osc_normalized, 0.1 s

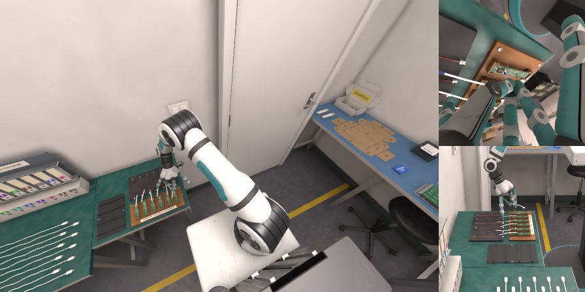R 470 254 865, -49 12 -86, -80 32 50, 0, tips 0 -6 148, 97 -32 141, 7 3 150, -5 3 150, -101 -32 139. Base. Camera 13 158 1731, 58 -26 -77, -40 -92 0

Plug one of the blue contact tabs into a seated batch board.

[0.004, 0.006, 0.000, -0.019, 0.009, 0.000, 1.00, 0.000, 0.000, 0.000, 0.000, 0.000, 0.000, 0.000, 0.000, 0.000, 0.000, 0.000, 0.000, 0.000, 0.000, 0.000, 0.000, 0.000, 0.000]
